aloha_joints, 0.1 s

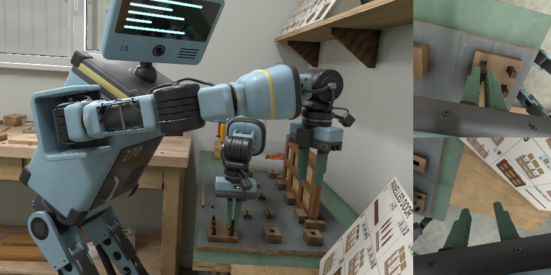R joints 131 18 -89 53 97 -101 -19, 646 -178 271, 0 0 -100, 82 -57 0, 35. L joints 122 5 -104 93 -87 76 18, 442 -48 78, 0 0 -100, -94 -35 0, 9. Torso joints 391. Base. Camera 700 -1040 504, -33 93 -18, 94 35 6
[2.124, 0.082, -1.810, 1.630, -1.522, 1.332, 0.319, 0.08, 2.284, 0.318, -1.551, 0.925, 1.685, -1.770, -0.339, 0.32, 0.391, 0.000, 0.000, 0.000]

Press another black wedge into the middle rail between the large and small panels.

[2.167, 0.149, -1.778, 1.680, -1.486, 1.369, 0.297, 0.00, 2.284, 0.317, -1.552, 0.924, 1.685, -1.770, -0.340, 0.32, 0.391, 0.000, 0.000, 0.000]
